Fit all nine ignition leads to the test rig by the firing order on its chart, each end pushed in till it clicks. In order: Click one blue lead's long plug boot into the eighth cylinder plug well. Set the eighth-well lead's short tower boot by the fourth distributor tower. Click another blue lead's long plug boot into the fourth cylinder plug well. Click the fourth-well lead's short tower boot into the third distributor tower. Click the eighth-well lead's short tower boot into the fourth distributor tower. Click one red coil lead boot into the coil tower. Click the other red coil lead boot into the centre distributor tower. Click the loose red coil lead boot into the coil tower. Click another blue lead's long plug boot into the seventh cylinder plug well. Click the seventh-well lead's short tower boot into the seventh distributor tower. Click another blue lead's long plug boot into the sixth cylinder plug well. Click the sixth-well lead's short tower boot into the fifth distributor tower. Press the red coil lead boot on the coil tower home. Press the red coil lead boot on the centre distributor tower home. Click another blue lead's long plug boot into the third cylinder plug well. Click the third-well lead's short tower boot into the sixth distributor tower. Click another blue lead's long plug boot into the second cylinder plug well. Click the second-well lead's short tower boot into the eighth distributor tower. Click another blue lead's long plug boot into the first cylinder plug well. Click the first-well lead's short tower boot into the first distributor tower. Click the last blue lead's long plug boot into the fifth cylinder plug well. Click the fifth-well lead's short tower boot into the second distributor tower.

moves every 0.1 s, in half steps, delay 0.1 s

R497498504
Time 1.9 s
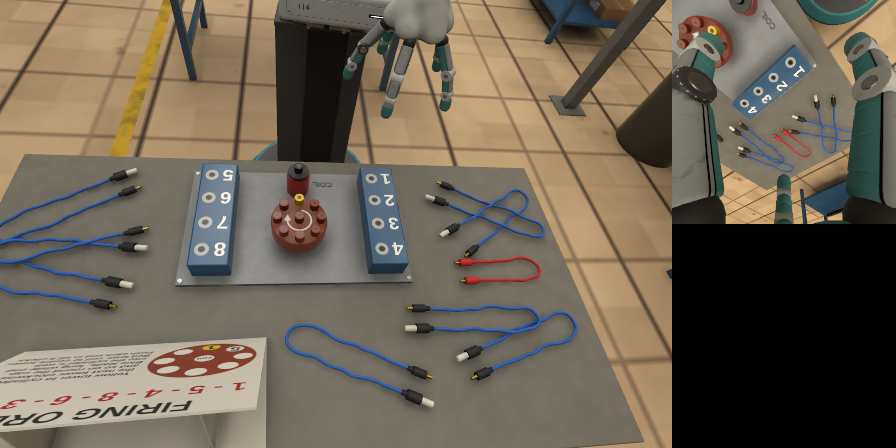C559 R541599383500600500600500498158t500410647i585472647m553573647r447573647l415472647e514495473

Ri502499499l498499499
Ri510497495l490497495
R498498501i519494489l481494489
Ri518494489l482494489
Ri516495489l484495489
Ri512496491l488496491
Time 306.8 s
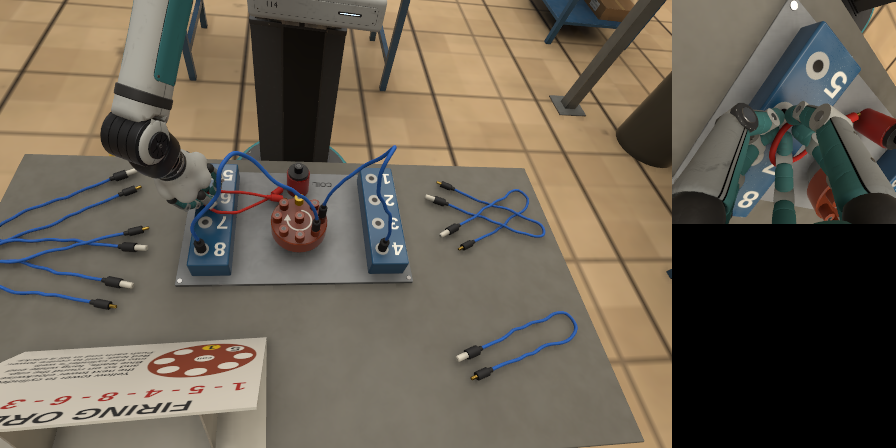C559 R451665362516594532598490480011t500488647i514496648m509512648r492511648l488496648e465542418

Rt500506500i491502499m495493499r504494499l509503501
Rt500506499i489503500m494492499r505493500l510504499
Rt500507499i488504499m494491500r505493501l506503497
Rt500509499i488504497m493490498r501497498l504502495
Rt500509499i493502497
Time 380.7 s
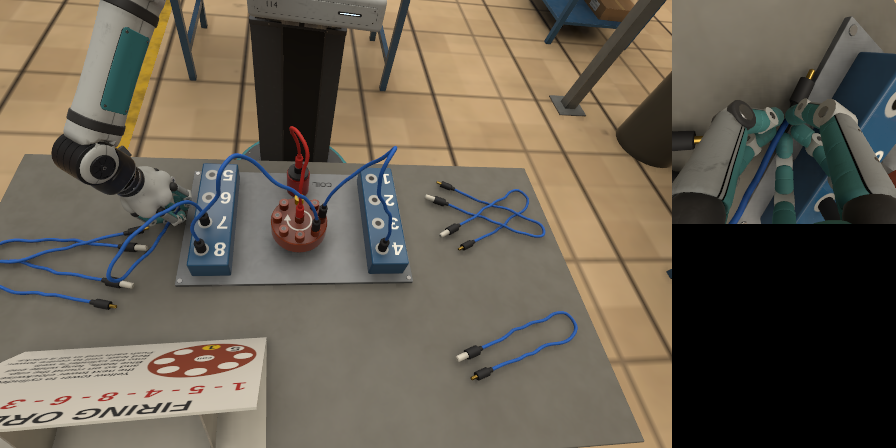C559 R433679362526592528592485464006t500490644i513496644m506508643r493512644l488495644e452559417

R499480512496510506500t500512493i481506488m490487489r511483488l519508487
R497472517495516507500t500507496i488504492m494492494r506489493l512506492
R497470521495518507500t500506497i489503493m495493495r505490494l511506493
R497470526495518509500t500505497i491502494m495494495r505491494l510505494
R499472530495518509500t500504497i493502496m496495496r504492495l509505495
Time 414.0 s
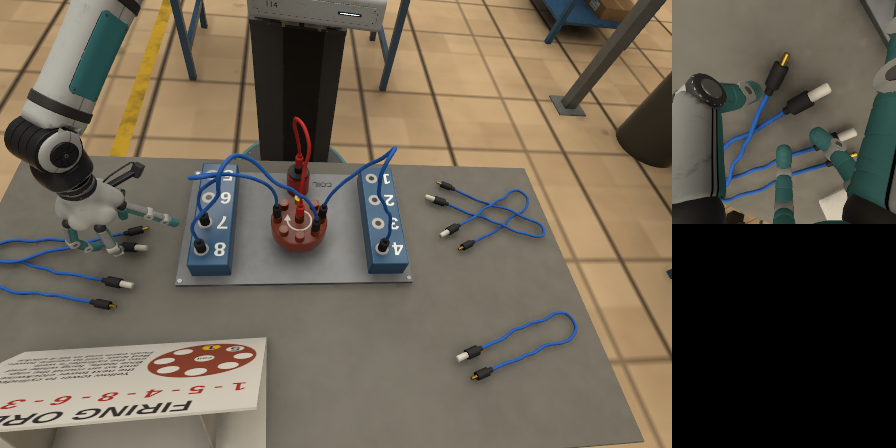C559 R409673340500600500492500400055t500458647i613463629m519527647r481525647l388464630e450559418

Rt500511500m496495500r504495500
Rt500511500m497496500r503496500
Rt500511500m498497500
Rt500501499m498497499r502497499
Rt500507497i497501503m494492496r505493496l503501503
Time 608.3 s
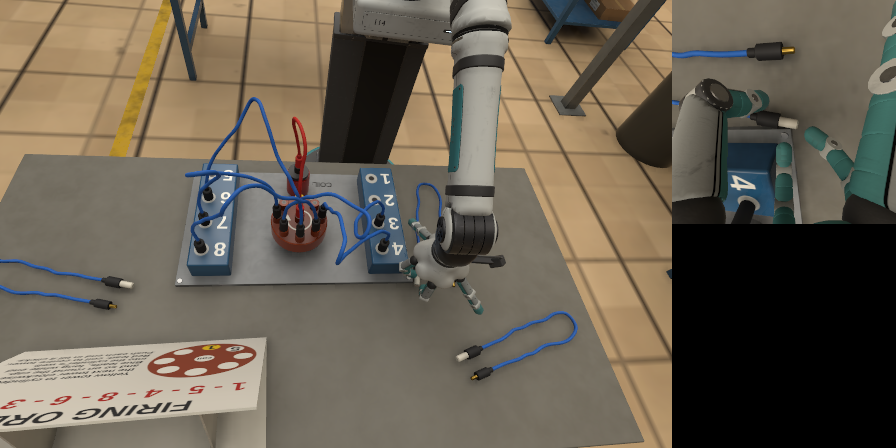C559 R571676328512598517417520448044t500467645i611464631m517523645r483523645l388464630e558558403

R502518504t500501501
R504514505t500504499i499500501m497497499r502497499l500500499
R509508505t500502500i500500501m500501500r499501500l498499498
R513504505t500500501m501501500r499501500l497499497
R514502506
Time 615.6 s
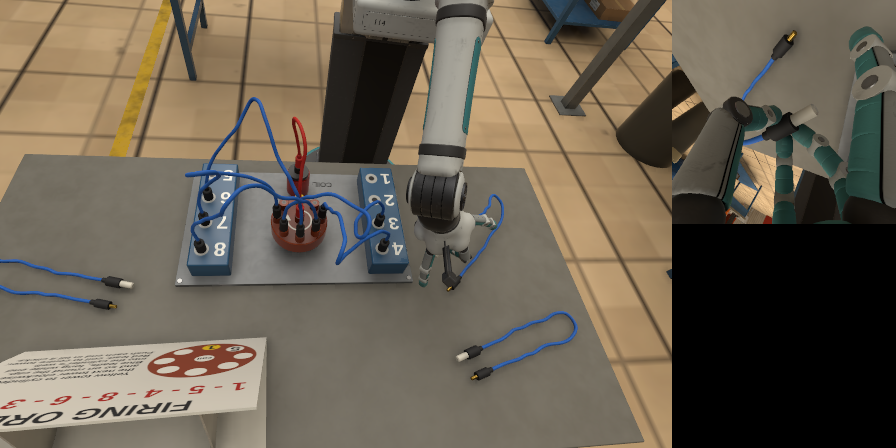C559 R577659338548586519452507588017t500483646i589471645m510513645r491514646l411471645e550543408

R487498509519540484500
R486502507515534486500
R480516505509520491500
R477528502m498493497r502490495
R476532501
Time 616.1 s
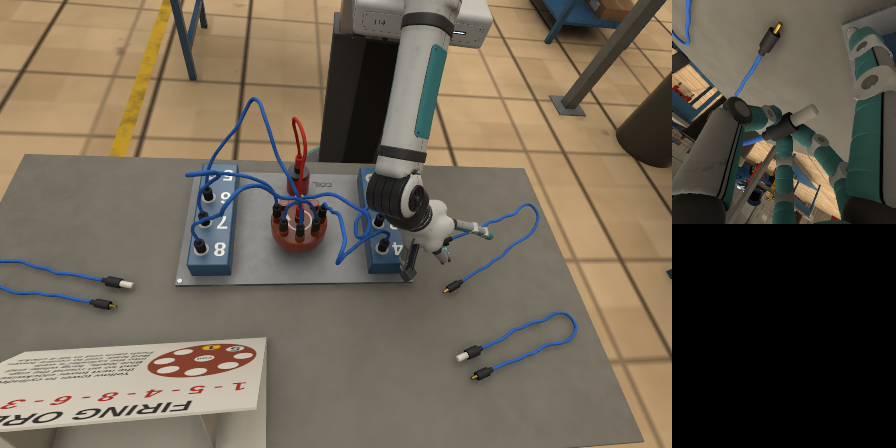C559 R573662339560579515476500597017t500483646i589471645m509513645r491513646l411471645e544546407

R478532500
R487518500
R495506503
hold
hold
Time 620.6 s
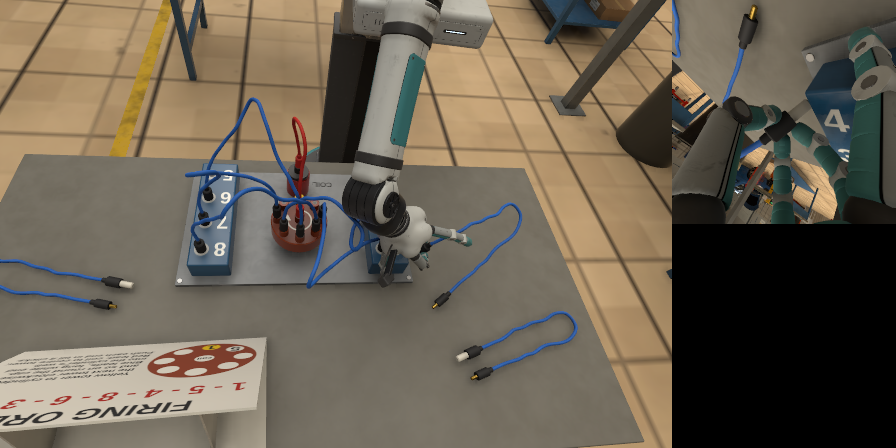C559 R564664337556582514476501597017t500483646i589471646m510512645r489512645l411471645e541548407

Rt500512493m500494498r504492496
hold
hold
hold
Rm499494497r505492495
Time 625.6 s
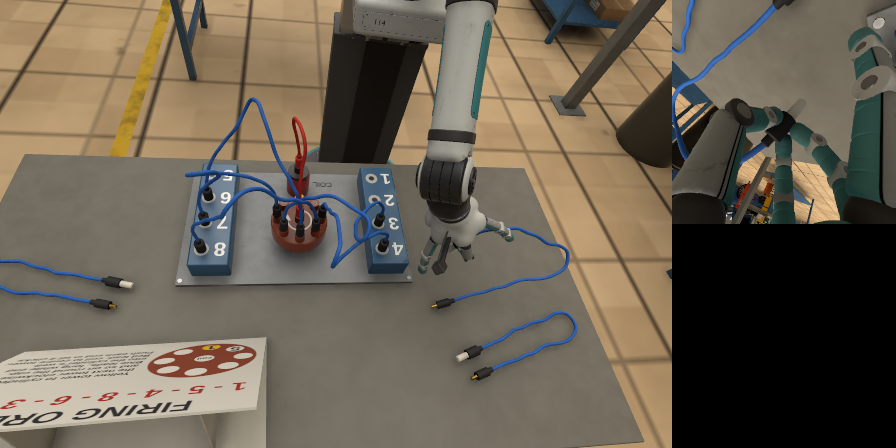C559 R583657339546588511476500597016t500484646i589471646m508511645r489514647l411471645e553537411

R494488525499514489500t500507496
R489476546498528483500
R487468560498540479500
R486466567498546479500
R484468568501550484500
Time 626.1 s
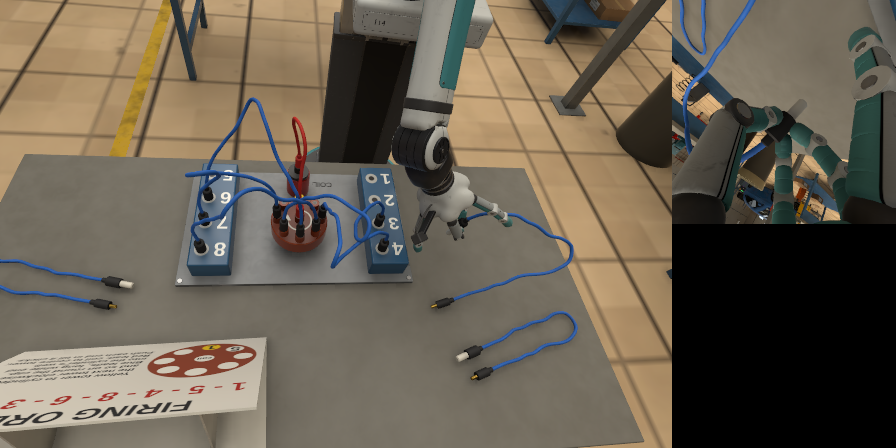C559 R581651351560580495505503600016t500484646i589471646m508511645r489514647l411471645e548524421

R481472565503550488500
R470476561501548488500m497496498r506493496
R459482558500548491500r505493496
R446490553498546492500
R437496549496542491500
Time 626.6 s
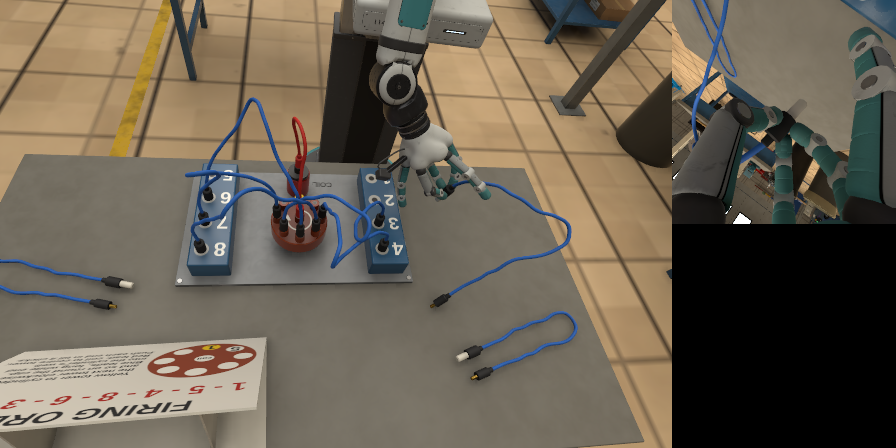C559 R573646365559574469546500589016t500484646i589471646m508511645r489514647l411472645e545512433

R433500544493540490500m497497498
R432504538493540490500
R434510528492534493500
R436518516490524494500
R438526506491518495500
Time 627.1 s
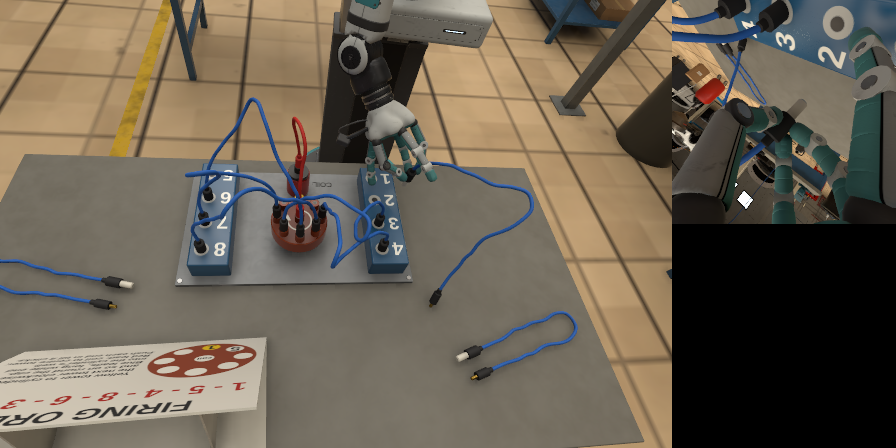C559 R553648374549566443575501566016t500484646i589471646m508511645r489514647l411472645e534510439

R442530500492514497500
R454530498492510497500
R470532499493506499500
R487530500
R496528502
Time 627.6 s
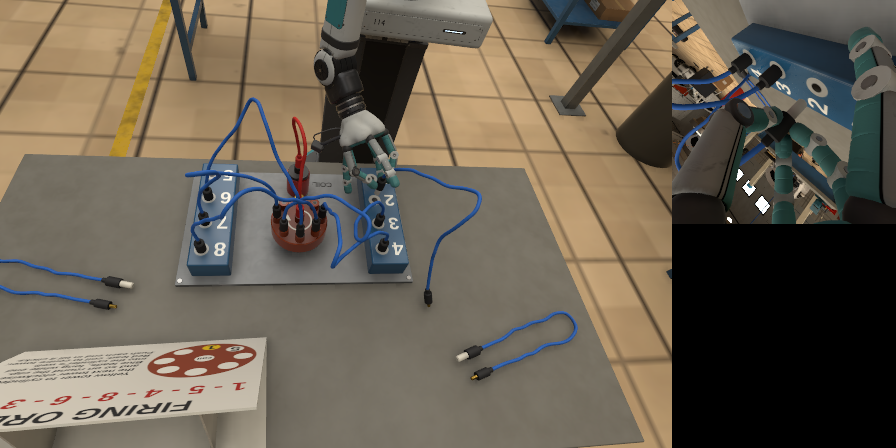C559 R542657373546561436580503560016t500484646i589471646m508511645r489514647l411472645e524519432

R499516503
hold
hold
hold
R501498502
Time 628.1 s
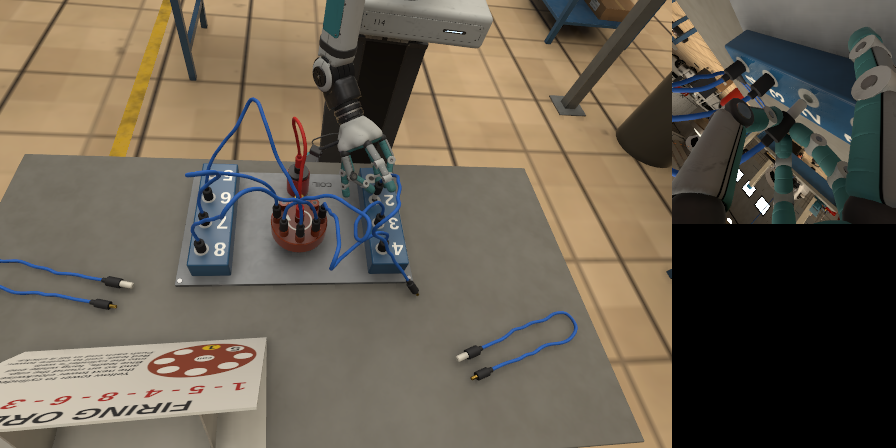C559 R542659373545561436580503559016t500484646i589471646m508511645r489514647l411471645e523521431

R503498501
hold
hold
R501498502
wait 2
R499502503498502501500
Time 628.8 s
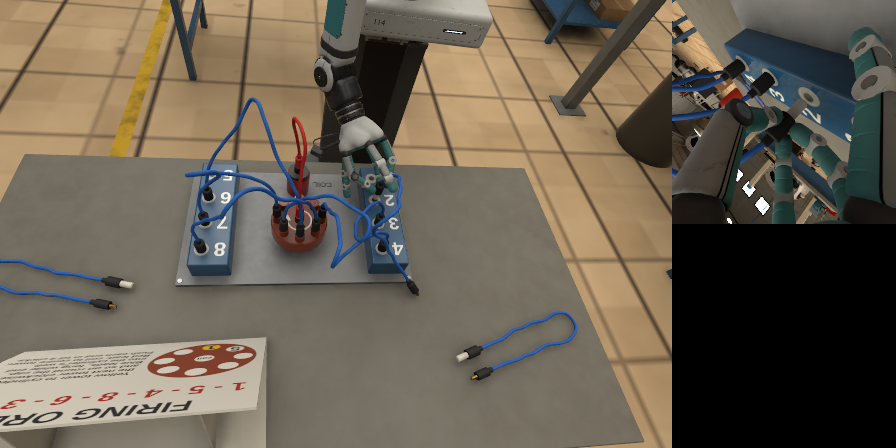C559 R543659373545562436580503560016t500484646i589471646m508511645r489514647l411471645e523521431

R500506504
R502506504497500504500
R502504504
hold
hold
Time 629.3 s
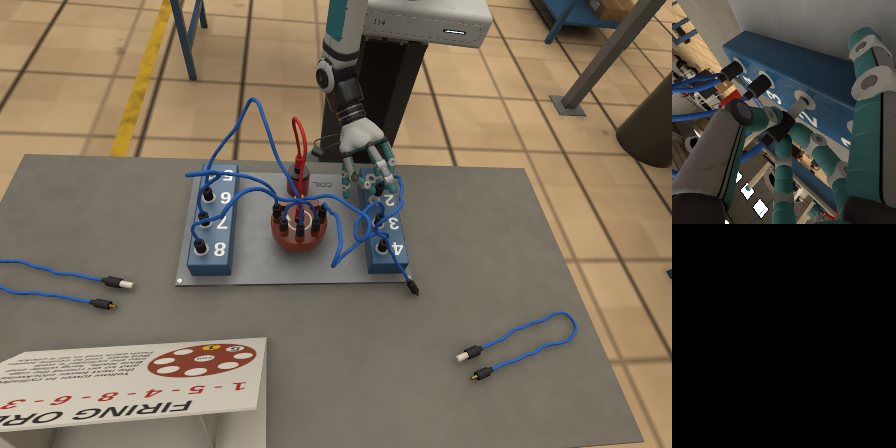C559 R543661374544561434581505559016t500484646i589471646m508511645r489514647l411471645e523522430

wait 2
R498500501
hold
R498502501
R498504501
R498504501
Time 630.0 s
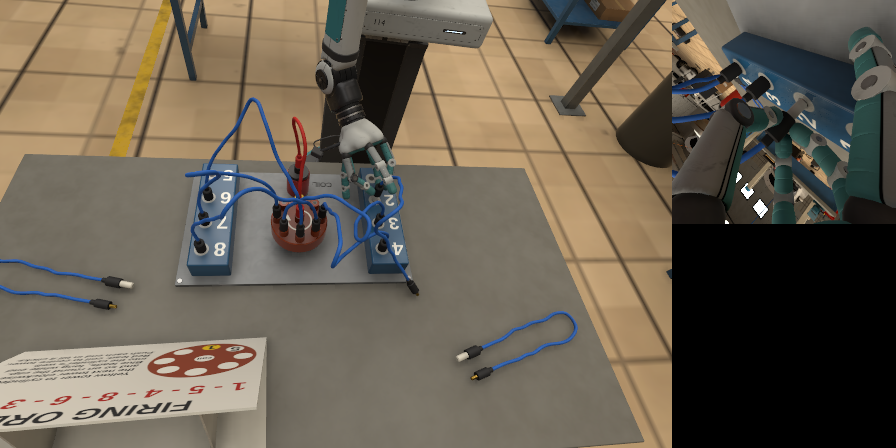C559 R543662373544561434581505559016t500484646i589471646m508511645r489514647l411471645e523523429

R499504503
R501506502
R501508502t500508496m498496497r506493495
Rt500509496m497495497r508492495
Rt500510495m497494497r508491494
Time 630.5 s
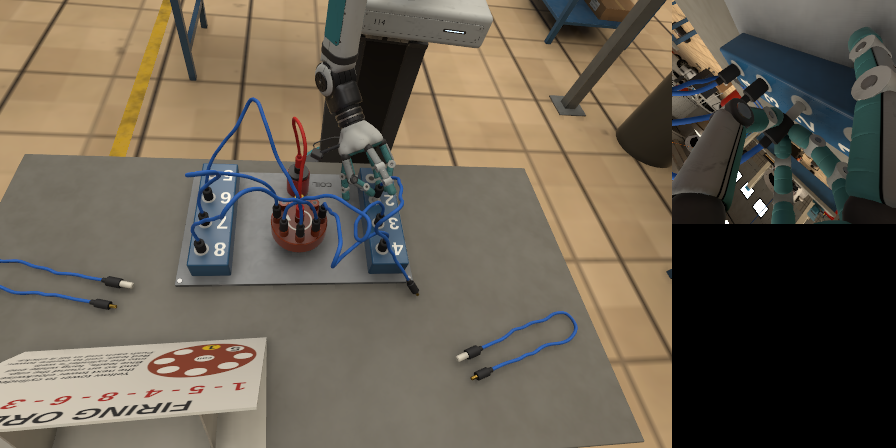C559 R543663373544561434581505559015t500485646i589471646m507511645r490514647l411471646e522524428

Rt500506496m498496498r505493496
hold
hold
R499500503504500503500t500507497
R499500503508500507500
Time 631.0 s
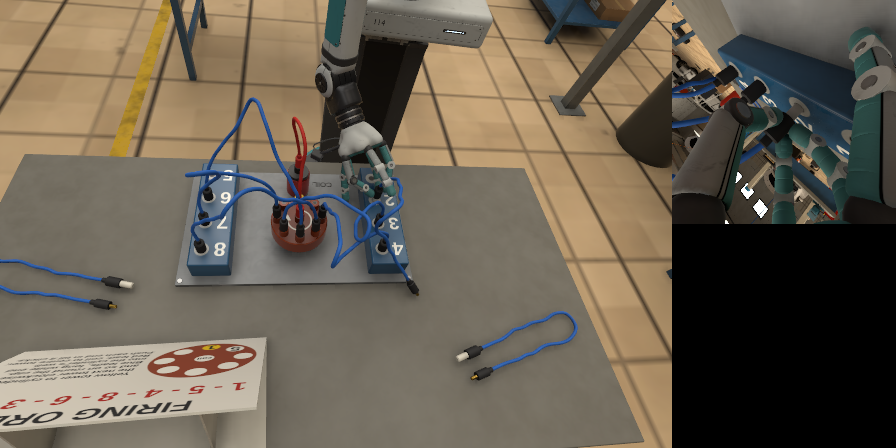C559 R543663373543563435581505559015t500484645i589471646m507511645r489514647l411471646e522524428

R498500501511500508500
R500502500510500506500
R501504502510500506500
R499504503510500506500t500508496m498496498r506492496
R499502503507500505500t500509495m498495497r507492495
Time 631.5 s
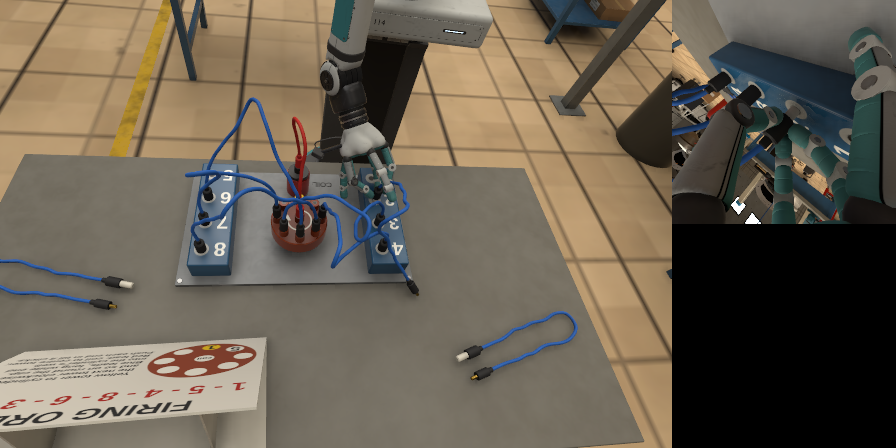C559 R543664373540570441580505559015t500485646i589471646m506511644r489514647l411471646e526521429

Rt500510494m497494497r507491494
hold
hold
Rt500508495i503500498m498496497r506492495l497499499
Rt500501498i511497493m502501499r502498497l488496493
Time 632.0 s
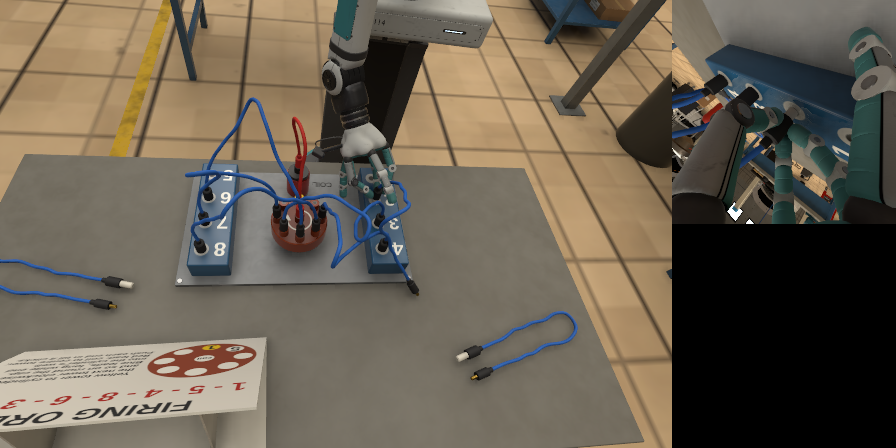C559 R543664373538572442580505560014t500485645i589471645m506511644r489514647l410471645e527520430

Rt500493501i518494489m507507502r498504500l485495491
R499500503t500491501i516494489m508509502r496506500l481493486
Rt500491502i512496491m507508503r496506501l485495488
Rt500495501l487496488
Rt500499500i507498493r499501500l495499495
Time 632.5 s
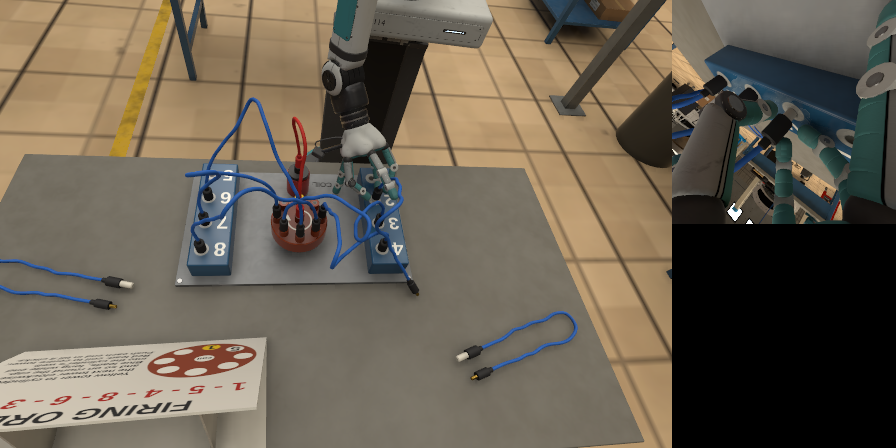C559 R543665373538572442580505560034t500475647i607465634m514519647r485520647l388463630e527520430

Rl499500499
R500496500503500501500
R504494498511502504500i504499496l501500501
R505492496517502507500
R505492496520500508500
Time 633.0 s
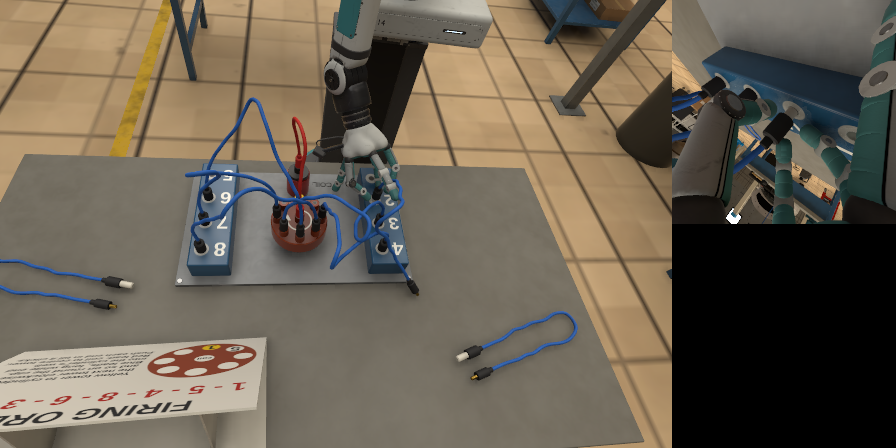C559 R543664373536577447581503559034t500475646i609465633m515520647r485520646l387463629e530517431

R502490495520500508500
R502490495518502509500
R501492497512502507500
R500496500506500504500
hold
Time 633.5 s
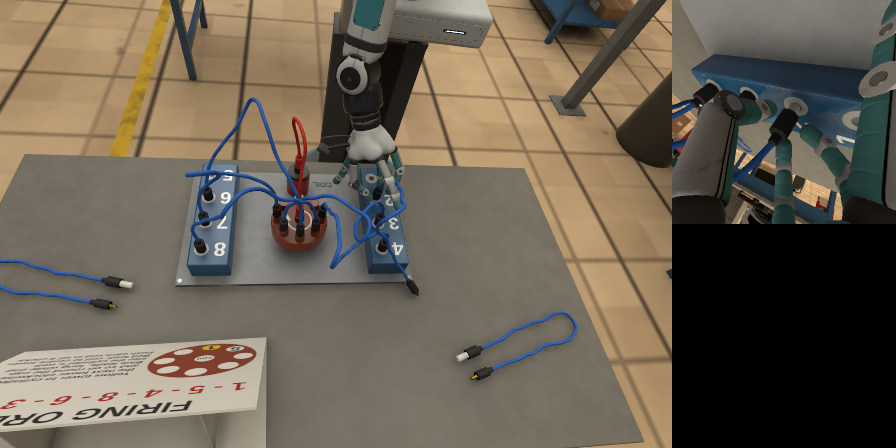C559 R544663372530586458581500559034t500475646i609465633m515520647r485520646l387463629e536514433

hold
hold
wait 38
Rt500502500m498498500r501498500
Rt500505500m496495500r504496500
Rt500508500m494492499r505493500
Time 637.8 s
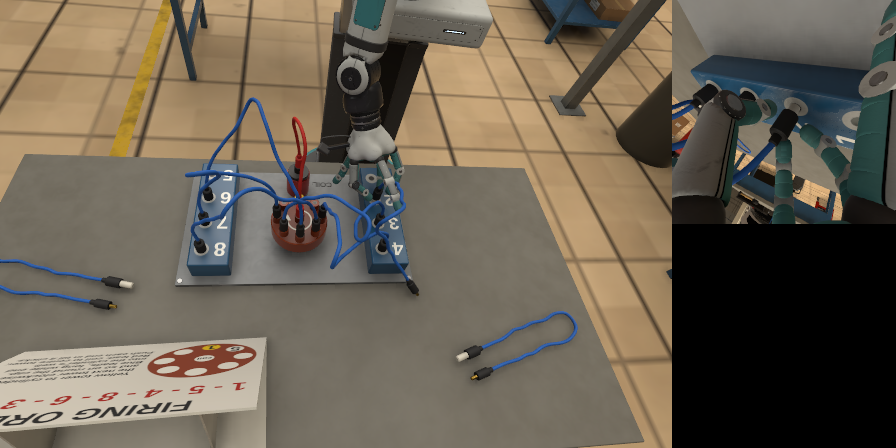C559 R543663372530586458581500559032t500476646i609465633m514519647r486519647l387463629e536514433

Rt500510500m493491499r507491500
Rt500505500m496495500r503496500
Rt500501499m499499499r501498499
Rt500514492i502499498m492489493r508489493l502501502
R500500500t500525484i499500501m486481486r514481486l504502504
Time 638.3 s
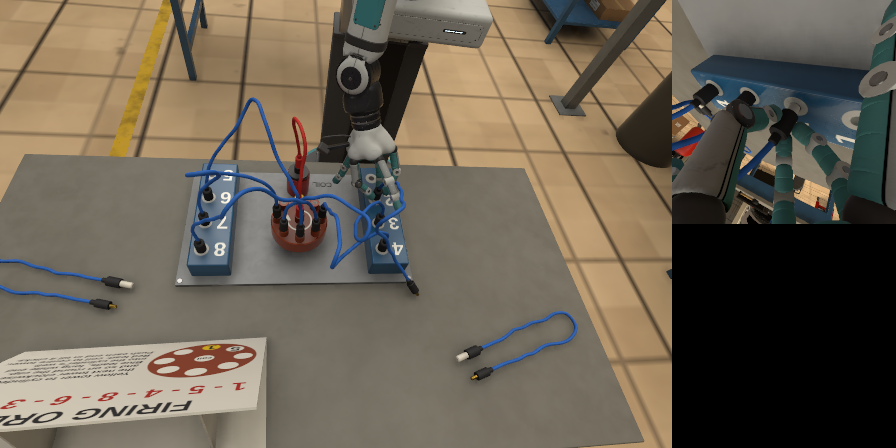C559 R543663372530586458581500559018t500483647i609465633m509513647r490514647l387463629e535514433

Rt500530479i496501503m483477481r517477481l506502505
Ri495502504m484478482l506502505
Ri494502504l506502505
Rt500528480i494502504l506502505
Ri494502504r516477482l506502504
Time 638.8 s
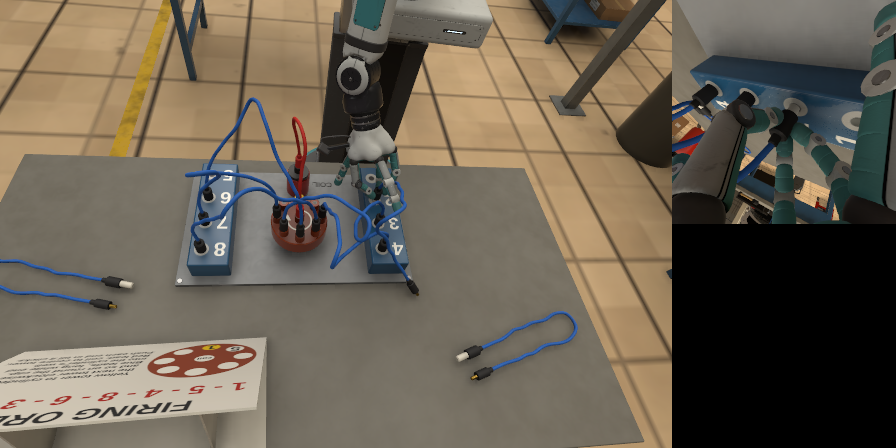C559 R543663372530586458581500559014t500485646i602467638m508512646r491513647l395466635e535514433

R501502502i493502504l506502504
R501506502i493502504l506502504
R499510503i494502503l507502504
R501516502i495502503l507502504
R501518502i496502502l507502504
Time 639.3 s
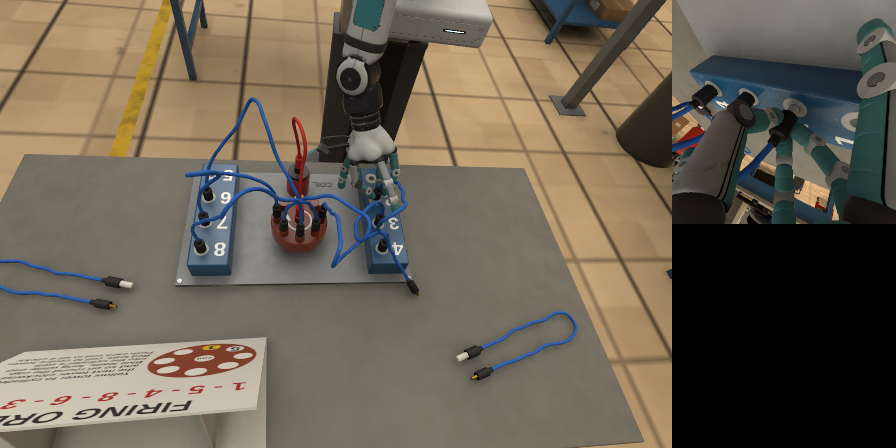C559 R543664372530586458581500559014t500485646i593470643m508512646r491513647l404469641e535515432

R501518502
R500522500i498501501l504501502
R502524499
R502526499
R502522499
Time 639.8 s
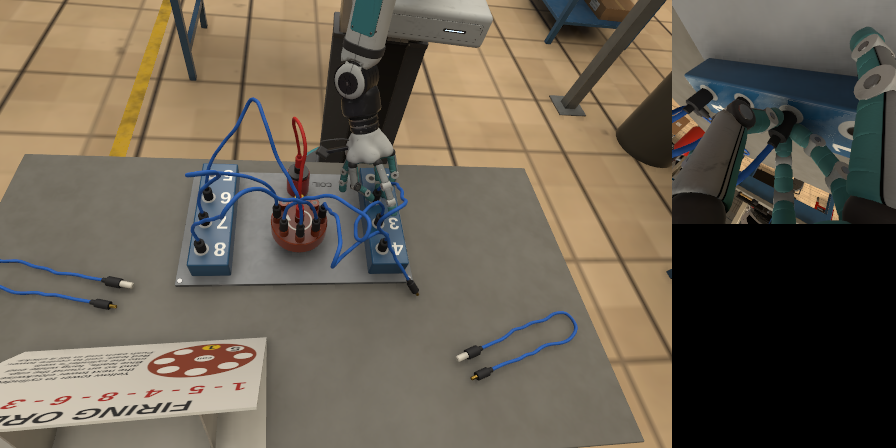C559 R543666372531585458581500559014t500486646i589471645m507512646r490513647l410470645e534517430

R502518499
hold
R502518499
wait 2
R502514499
R502512499
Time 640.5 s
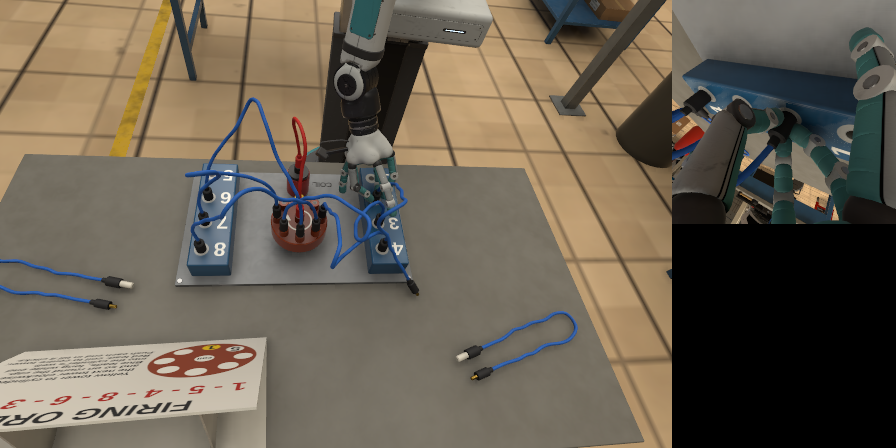C559 R543666372531585457581501559014t500486646i589471645m506512646r490513647l410471645e534517430

R502508499
R502504499
R502502499
R502498499
hold
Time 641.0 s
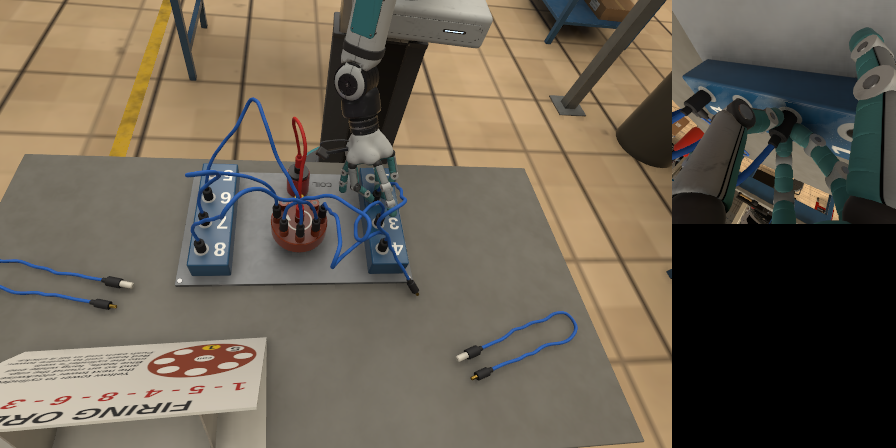C559 R543666372530586458581500559014t500486646i589471645m507512646r491513647l410471645e535516431

hold
hold
Rt500527481
Rt500519487i506498497m490484488r511484487l494499497
Rt500503496i513495492m500497496r502497495l484495491
Rt500491500i522493485m506507500r495506499l485495491
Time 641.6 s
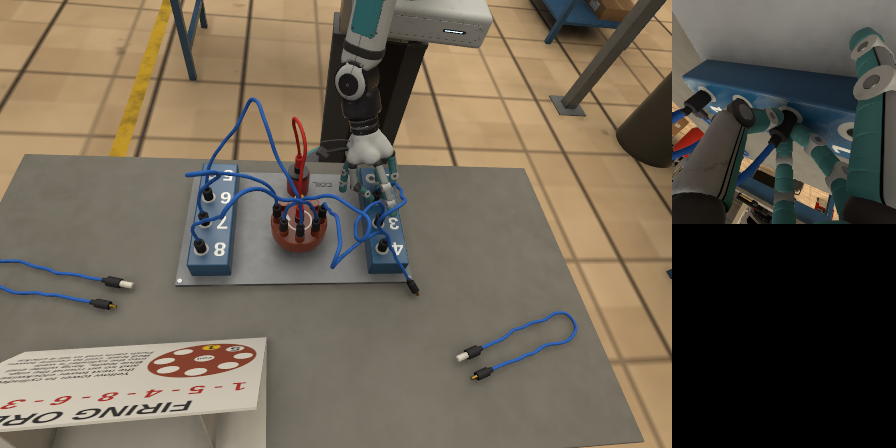C559 R543666372530586458581500559014t500485646i592470644m508512646r491513647l407470643e535516431

Rt500490501m507508500r494507500l486496490
Rt500490502i511496491m507508501r494507501l491497493
Rt500496501m504504501r497504501l492498493
Rm501501501r499501501
Rt500501500
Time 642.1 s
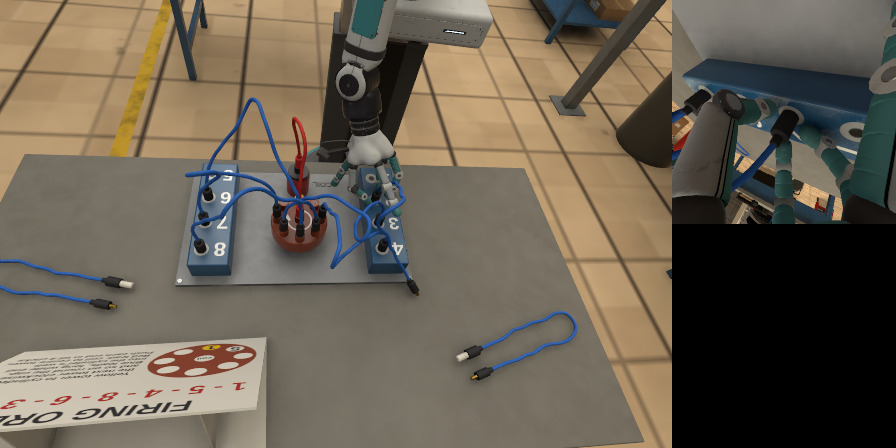C559 R544666372530586458581500559035t500474646i612463629m514520646r485521647l389464631e535516431

Rm501501501r501499500l497499497
R499498503
R499486512
R496472520
R495464527
R494462529
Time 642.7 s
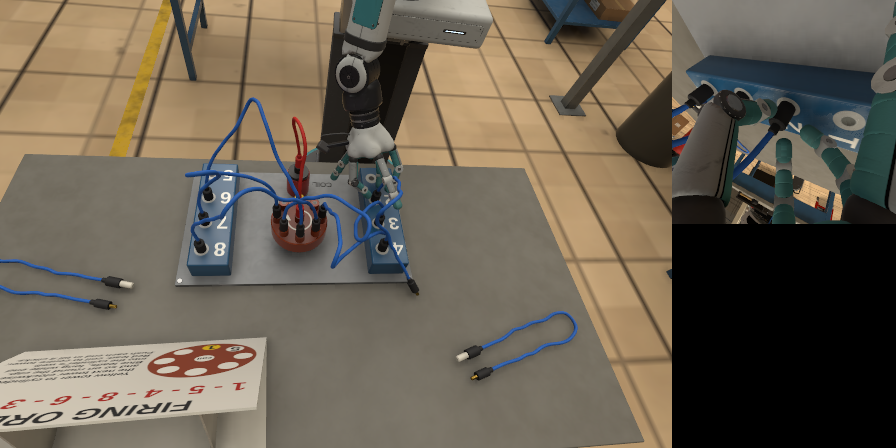C559 R543661375530586458581500559034t500475646i613463629m515521647r485520647l388464630e535512436

R493458537
R492452544
R493452546l497499497
R495460540
R495478522l498499498
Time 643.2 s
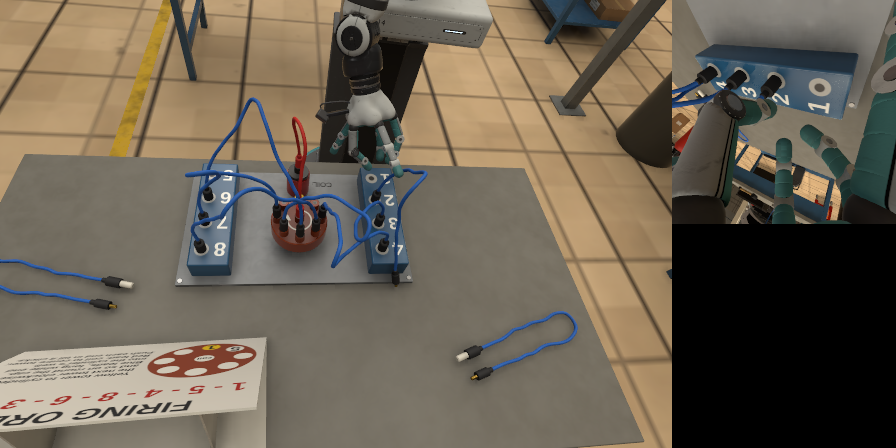C559 R541649386530586458581500559034t500475646i613463629m515521647r485520647l388464630e538502450

hold
hold
Rl501500500
Rl501500500
hold
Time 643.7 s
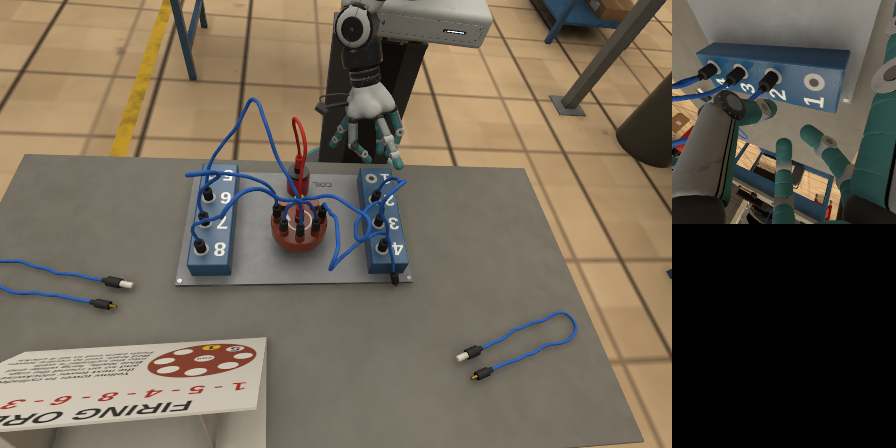C559 R541649387530586458581500559034t500475646i613463629m515521647r485520647l388463630e538502451

hold
Rl499500500
R499498503l500500501
Rl500500501
hold
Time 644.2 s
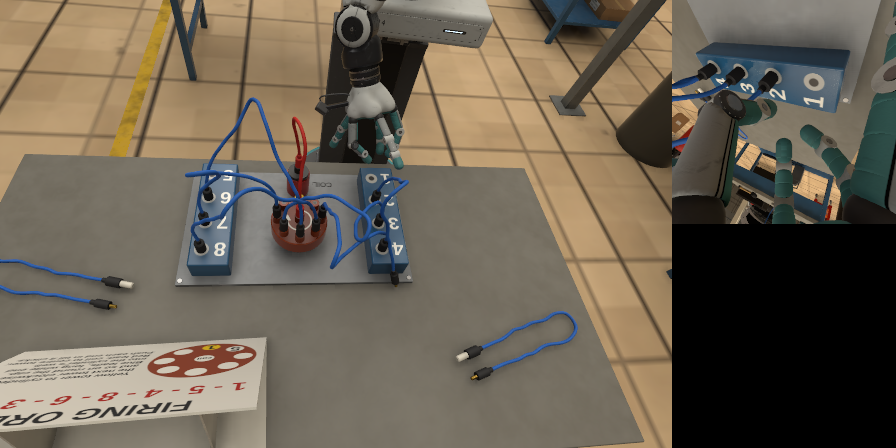C559 R541649387530586458581500559034t500475646i613463629m515521647r485520647l387463629e538502451

hold
R529490504500490509500l499500499
R558478505499480521500
R585468505496470529500
R599466507496464533500
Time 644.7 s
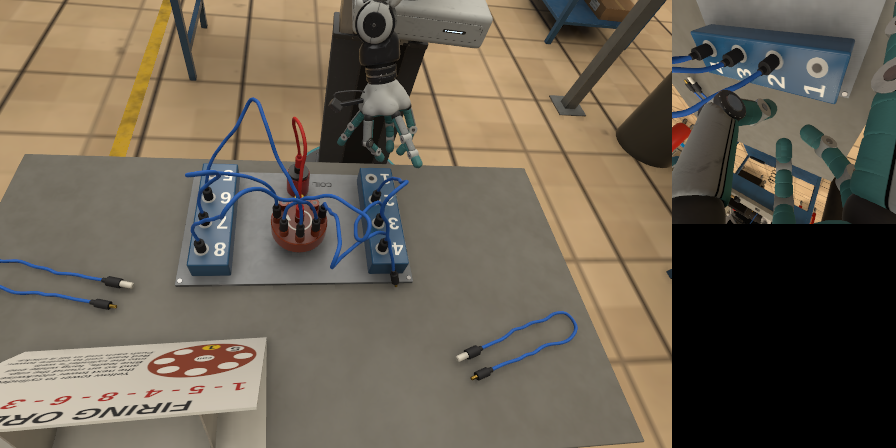C559 R552645387524589461571511569034t500475646i613463629m515521647r485520647l389464631e547498457

R589470501496454529500
R570478493496444520500
R552484488499436516500
R544486485501432515500
R544488485503430516500
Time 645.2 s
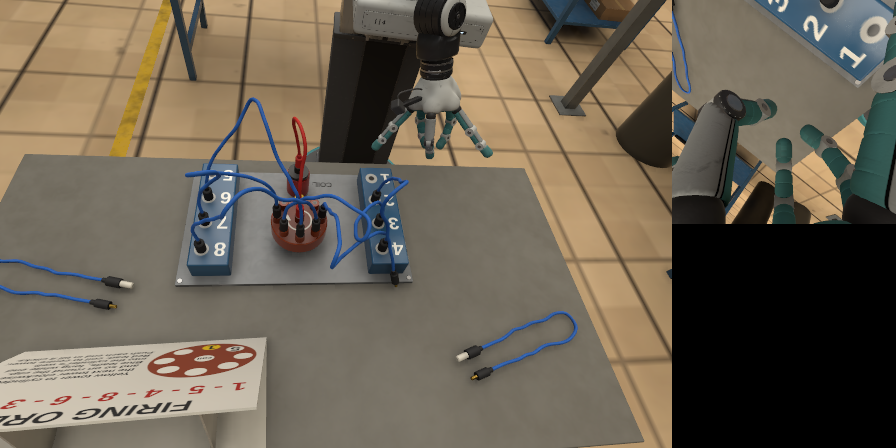C559 R572639385523593471521524595034t500475646i613463629m515521647r485520647l389464631e554497461

R543490483504430518500
R542490482502432523500
R545488482501434529500
R547488482499436534500
R543490479498438537500
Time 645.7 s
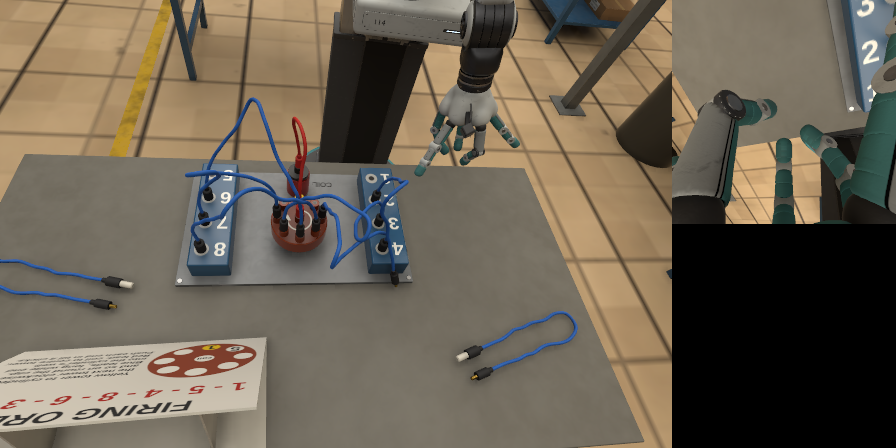C559 R584637381512598486454518587034t500475646i613463629m515521647r485520647l389464631e561499455

R540494478495438536500
R537494475494438534500
R532494475497436526500
R530496474503432519500
R526496472506430517500
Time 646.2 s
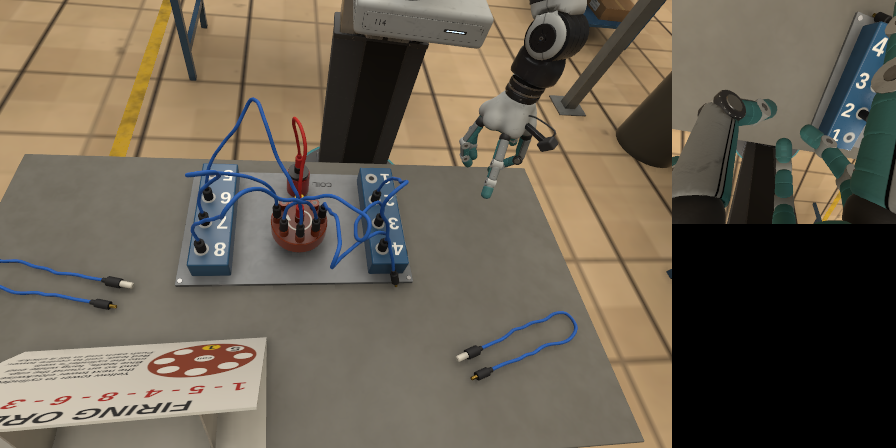C559 R594636373493599484410500543034t500475646i613463629m515521647r485520647l389464631e570503450

R525498470508430516500
R524498468508430516500
R524498466508430516500
R521500465508430516500
R516502465510430515500
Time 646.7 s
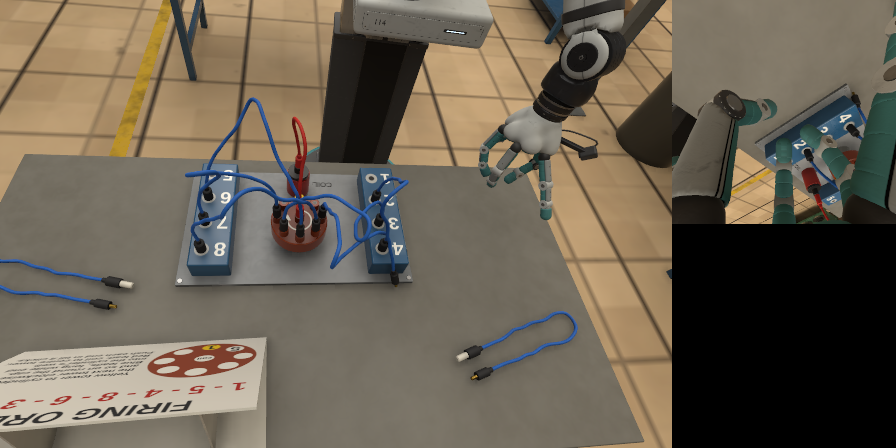C559 R601636363487598486404484476034t500475646i613463629m515521647r485520647l389464631e575508443

R513502467510430515500
R511504468510430515500
R509504469510430515500
R507506468510430515500
R504506467511430517500
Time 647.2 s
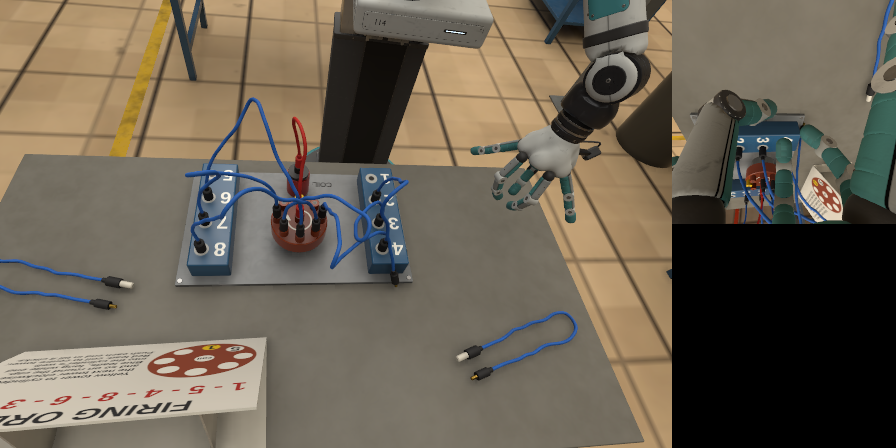C559 R604637355482597485438477425034t500475646i613463629m515521647r485520647l389464631e579513437

R504508467511432517500
R502508468513432518500
R500508469513432518500
R501506470512442514500
R500504478508456512500
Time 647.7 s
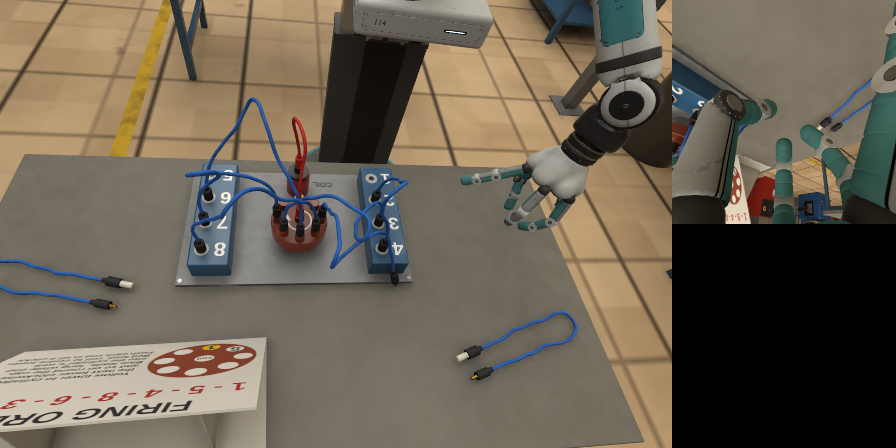C559 R605640344476596484505484401034t500475646i613463629m515521647r485520647l389464631e583521430

R498502487506472508500
hold
hold
hold
hold
hold
